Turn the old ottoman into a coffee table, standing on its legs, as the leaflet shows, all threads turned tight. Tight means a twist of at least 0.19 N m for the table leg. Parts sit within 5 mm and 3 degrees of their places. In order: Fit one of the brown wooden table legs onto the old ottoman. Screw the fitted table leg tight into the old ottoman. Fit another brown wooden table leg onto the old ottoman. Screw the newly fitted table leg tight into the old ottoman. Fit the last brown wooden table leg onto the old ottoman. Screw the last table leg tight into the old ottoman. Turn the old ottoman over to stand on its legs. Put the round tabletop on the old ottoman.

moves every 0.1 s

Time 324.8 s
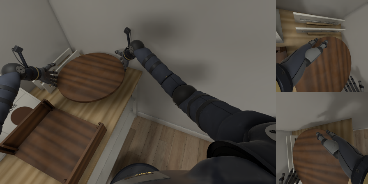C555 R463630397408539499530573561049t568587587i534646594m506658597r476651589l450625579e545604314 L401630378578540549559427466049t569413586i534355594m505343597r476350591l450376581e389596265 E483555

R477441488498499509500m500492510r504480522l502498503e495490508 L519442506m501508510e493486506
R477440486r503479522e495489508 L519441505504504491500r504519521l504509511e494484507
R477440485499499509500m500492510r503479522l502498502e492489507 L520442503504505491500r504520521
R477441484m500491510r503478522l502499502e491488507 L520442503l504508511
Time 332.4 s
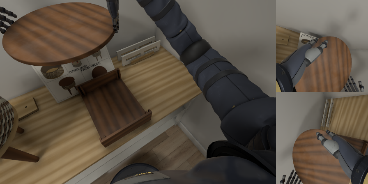C555 R462551375412540526547573550049t568587587i534646594m506657597r477651589l450627577e547569332 L399551373588539528548427451049t569413586i534355594m506342596r476349589l450373577e384555279 E483555

Ll499499497 B500500514
B499500513
Lm501518519r505528527 B499500512
B499500511
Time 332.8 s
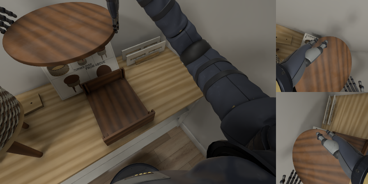C555 R462551375412540526547573550049t568587587i534646594m505657597r476651589l450627577e547569332 L399551373588539528548427451049t569413586i534355594m506342596r477349589l450373577e384555278 E483555

B499500511
Lr505528527 B500500510
Rl500501498 Lm500518519 B500500509
B500500507
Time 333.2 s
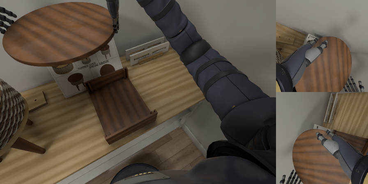C555 R462551375412540526547573550049t568587587i534646594m505657597r476651589l450627577e547569332 L399551373588539528548427452049t569413586i534355594m506342597r477349589l450373577e384555278 E483555

Lm500519519l500499497 B499500506
B499500506
Lm500519520r505528527 B500500505
Ll500499497 B500500504
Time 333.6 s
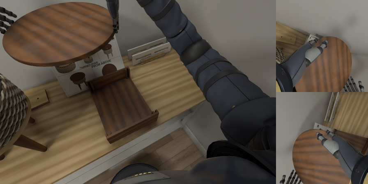C555 R462551375412540526547573550049t568587587i534646594m505657597r476651589l450627577e547569332 L399551373588539528548427451049t569413586i534355594m506342597r477350590l450373577e384555278 E483555

Rl501501498 Ll500499497
Rm501485516l501501498 Ll500499497 B500500501
Rr505472527 Lm500520520l500499497 B500500503
Ll500499497 B499500513
